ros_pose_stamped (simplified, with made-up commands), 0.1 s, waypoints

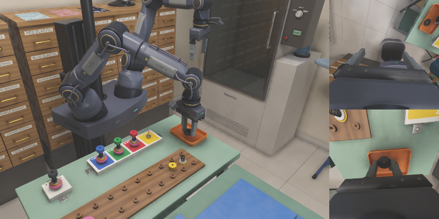R 565 -81 45, 0 0 -100, -96 26 0, 38. L 442 214 260, 0 0 -100, 0 -100 0, 110. Base. Camera 928 -832 624, -46 73 -50, 84 54 1
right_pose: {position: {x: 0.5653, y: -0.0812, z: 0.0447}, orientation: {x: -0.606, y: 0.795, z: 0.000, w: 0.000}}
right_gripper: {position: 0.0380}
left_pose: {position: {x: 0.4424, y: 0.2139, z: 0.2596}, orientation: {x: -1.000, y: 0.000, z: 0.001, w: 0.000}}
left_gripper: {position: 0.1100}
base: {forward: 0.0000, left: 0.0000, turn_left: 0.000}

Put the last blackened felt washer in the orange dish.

right_pose: {position: {x: 0.5643, y: -0.0808, z: 0.0214}, orientation: {x: -0.609, y: 0.793, z: -0.001, w: 0.001}}
right_gripper: {position: 0.0316}
left_pose: {position: {x: 0.4425, y: 0.2142, z: 0.2594}, orientation: {x: -1.000, y: 0.000, z: 0.001, w: 0.001}}
base: {forward: 0.0006, left: 0.0000, turn_left: 0.000}
